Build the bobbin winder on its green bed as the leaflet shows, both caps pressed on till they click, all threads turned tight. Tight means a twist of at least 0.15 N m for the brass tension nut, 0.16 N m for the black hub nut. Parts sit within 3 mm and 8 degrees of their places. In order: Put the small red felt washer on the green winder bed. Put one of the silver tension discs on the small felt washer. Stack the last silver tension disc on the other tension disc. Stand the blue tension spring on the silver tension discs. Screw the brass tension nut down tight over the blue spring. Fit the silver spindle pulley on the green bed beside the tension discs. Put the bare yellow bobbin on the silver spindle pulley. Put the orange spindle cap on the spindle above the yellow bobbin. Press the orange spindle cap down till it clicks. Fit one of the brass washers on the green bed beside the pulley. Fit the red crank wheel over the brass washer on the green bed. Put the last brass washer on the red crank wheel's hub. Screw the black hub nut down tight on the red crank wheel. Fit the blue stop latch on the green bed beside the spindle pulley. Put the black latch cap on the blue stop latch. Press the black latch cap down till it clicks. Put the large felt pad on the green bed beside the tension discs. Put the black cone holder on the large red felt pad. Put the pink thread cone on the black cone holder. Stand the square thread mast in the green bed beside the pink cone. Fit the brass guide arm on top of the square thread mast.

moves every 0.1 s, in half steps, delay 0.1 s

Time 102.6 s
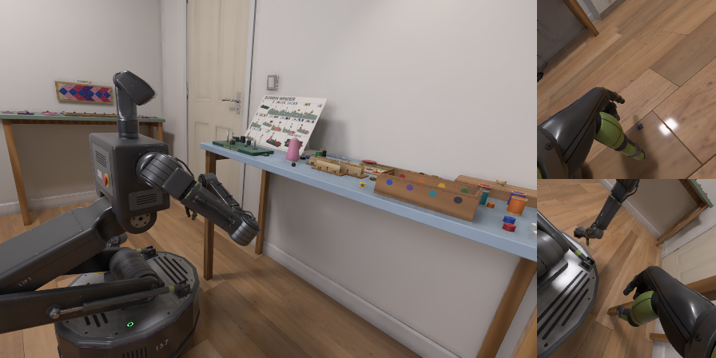C516 R420625509500600500427500569012t515528624i515567625m506544574r490540566l479539559e487600441 L293726528493599511584500555065t515509624i515401625m506457575r490460566l479461560e305608550

L498508497500502500500t500489500i500511500
L499510496t500491500i500511500
L500510497501502502500t500489500i500511500
L499512498501502502500t500489500i500511500
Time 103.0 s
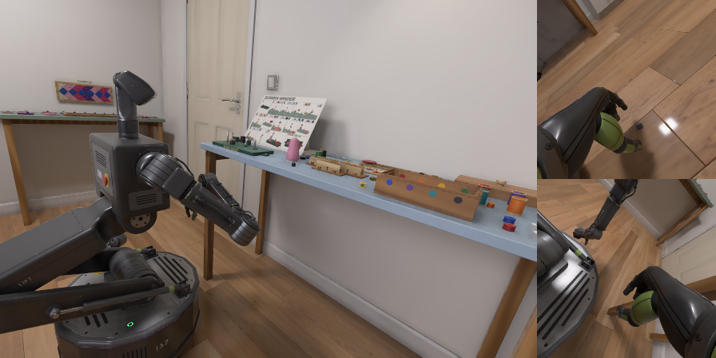C516 R420625509500600500427500569012t515528624i515567625m506544574r490540566l479539559e487600441 L293729527493599511584500554042t515494625i515419626m506457575r490460566l479461560e306610548

L498512497500502500500t500491500i500512500
L499512496500502500500t500491500i500511500
L499512496t500491500i500506500
L499512496500502500500t500490500i500503500
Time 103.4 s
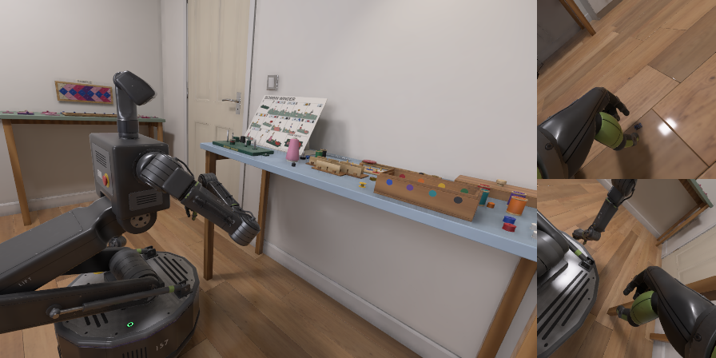C516 R420625509500600500427500569012t515528624i515567625m506544574r490540566l479539559e487600441 L292732527493599512585500553023t515482625i515433626m506457574r490460566l479461560e307612546

L498512497t500497499i500506499
L499512498t501487497i502516496m500500498r500499498l500499498
L500512497t500496499i500504499m500500499r500499500l500500499
L500510500t500488498i501507498m500500498r500500498l500500498
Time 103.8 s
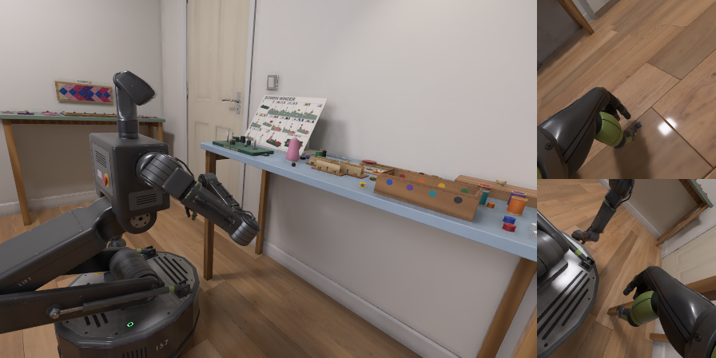C516 R420625509500600500427500569012t515528624i515567625m506544574r490540566l479539559e487600441 L292735526493599512586499552006t516471623i516444624m506457573r490460565l479461559e309615544

L500510500t499502501i499491502m500500501r500500501l500500501
L500508500
L500508500
L500506500
